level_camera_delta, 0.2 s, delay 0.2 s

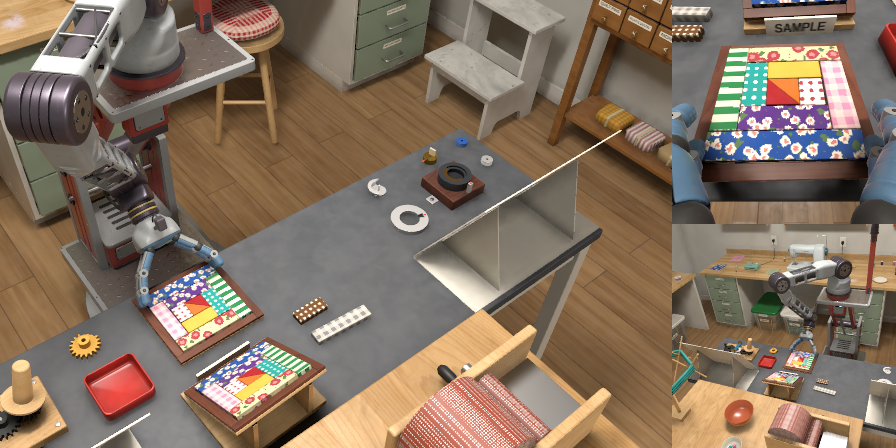R -261 1164 952, 50 60 -62, -77 0 -63, 126, tips 18 -84 140, 18 85 140, -18 85 140, -18 -86 140. Base. Camera 1200, 3 72 70, 100 -5 0

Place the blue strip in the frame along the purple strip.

R500498500500500500500t500484487i500518489m500512493r500490494 B500500500
